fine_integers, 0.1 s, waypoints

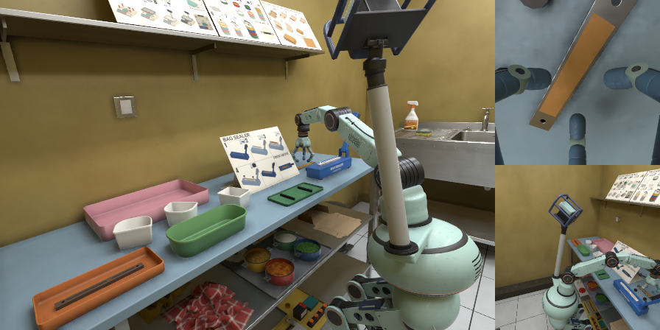R 572 -294 38, 0 1 -100, 100 -3 0, 55, tips 0 -35 137, 31 18 137, -31 18 137. Base. Camera -315 979 435, 71 -65 -25, -69 -73 -7
57236,-29435,3815,-22481,-21871,-94,5462,0,-3525,13691,3055,1782,13680,-3056,1770,13676,0,0,0

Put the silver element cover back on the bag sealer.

57318,-29375,411,-22254,-22101,-94,5555,0,-3564,13704,3044,1789,13647,-3053,1824,13656,1,16,-8
